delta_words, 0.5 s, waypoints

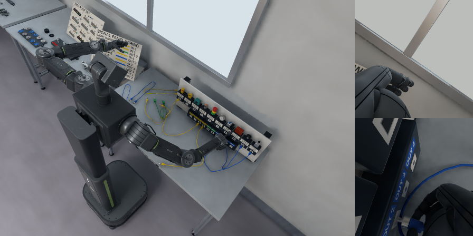R 463 1342 838, -7 60 80, 51 71 -49, 2, tips 13 28 90, 15 49 91, 5 38 53, -8 35 47, -18 35 43. L -235 1004 1326, 96 26 -12, -12 0 -99, 81, tips 13 10 103, 18 -89 104, 3 -90 105, -11 -90 102, -24 -88 86. Base. Camera 1390, 10 79 60, 99 -13 0

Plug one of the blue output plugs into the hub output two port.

R right 2 up 7 away 1 close 2t503510496i502490495m500500500r500500500l500500500 L right 0t500500500 B500500500
